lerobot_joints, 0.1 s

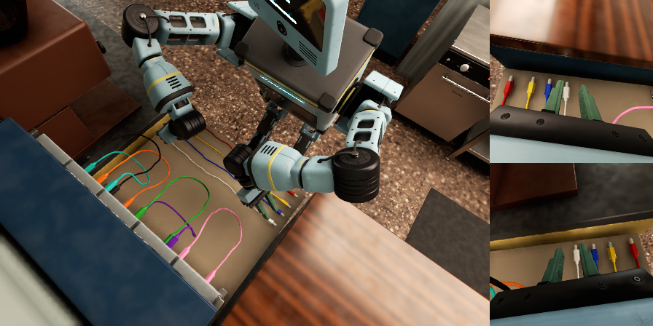R joints 143 30 -123 115 -92 106 -17, 459 -280 83, 5 -69 -72, -100 -8 0, 28. L joints 144 13 -124 107 -84 102 -13, 463 192 83, 9 70 -70, 99 -12 1, 28. Torso joints 372. Base. Camera 734 234 899, -39 -23 -89, -61 79 7
{"right_j1.pos": 142.5, "right_j2.pos": 30.3, "right_j3.pos": -123.1, "right_j4.pos": 114.8, "right_j5.pos": -92.4, "right_j6.pos": 105.5, "right_j7.pos": -17.1, "right_grip.pos": 25, "left_j1.pos": 143.8, "left_j2.pos": 13.5, "left_j3.pos": -123.6, "left_j4.pos": 107.2, "left_j5.pos": -83.9, "left_j6.pos": 102.2, "left_j7.pos": -12.7, "left_grip.pos": 25, "t1.pos": 372.3, "forward.pos": 0.0, "left.pos": 0.0, "turn_left.pos": 0.0}

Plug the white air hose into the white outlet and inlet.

{"right_j1.pos": 138.4, "right_j2.pos": 29.0, "right_j3.pos": -124.7, "right_j4.pos": 111.4, "right_j5.pos": -92.8, "right_j6.pos": 104.3, "right_j7.pos": -13.9, "right_grip.pos": 25, "left_j1.pos": 139.4, "left_j2.pos": 12.0, "left_j3.pos": -125.7, "left_j4.pos": 103.0, "left_j5.pos": -83.3, "left_j6.pos": 101.6, "left_j7.pos": -9.9, "left_grip.pos": 25, "t1.pos": 373.3, "forward.pos": 0.0, "left.pos": 0.0, "turn_left.pos": 0.0}
